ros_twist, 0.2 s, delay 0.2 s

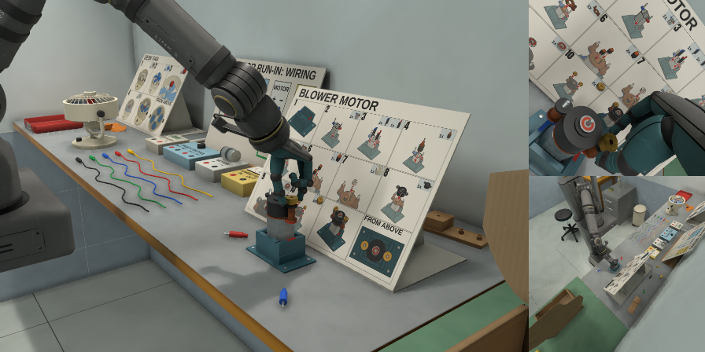R 496 -236 123, 0 0 -100, 100 -2 0, 13, tips 12 21 105, 14 57 106, 6 37 61. Base. Camera 2 -854 411, 55 78 -30, 81 -58 -1

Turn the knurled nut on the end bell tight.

twist: {linear: {x: 0.000, y: 0.000, z: 0.000}, angular: {x: 0.00, y: 0.00, z: 0.00}}
gripper: {position: 0.000}
thumb: {thumb_x: 0.012, thumb_y: 0.023, thumb_z: -0.004}
index: {index_x: -0.013, index_y: -0.020, index_z: -0.004}
middle: {middle_x: 0.000, middle_y: 0.000, middle_z: 0.000}
cmd_vel: {linear: {x: 0.000, y: 0.000}, angular: {z: 0.00}}
